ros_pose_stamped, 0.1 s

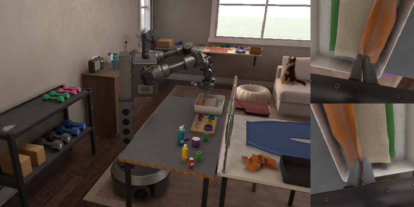R 559 -20 121, 0 0 -100, 94 -33 0, 6. L 609 127 122, 0 0 -100, -95 32 0, 5. Base. Camera 39 -2167 906, 4 93 -36, 100 -4 1
right_pose: {position: {x: 0.5590, y: -0.0195, z: 0.1211}, orientation: {x: -0.815, y: -0.580, z: 0.000, w: 0.001}}
right_gripper: {position: 0.0059}
left_pose: {position: {x: 0.6090, y: 0.1266, z: 0.1216}, orientation: {x: 0.582, y: -0.813, z: 0.001, w: 0.000}}
left_gripper: {position: 0.0051}
base: {forward: 0.0000, left: 0.0000, turn_left: 0.000}

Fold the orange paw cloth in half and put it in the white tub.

right_pose: {position: {x: 0.5673, y: -0.0233, z: 0.1170}, orientation: {x: -0.814, y: -0.580, z: -0.001, w: 0.001}}
right_gripper: {position: 0.0074}
left_pose: {position: {x: 0.6179, y: 0.1236, z: 0.1165}, orientation: {x: 0.583, y: -0.813, z: 0.001, w: -0.001}}
left_gripper: {position: 0.0041}
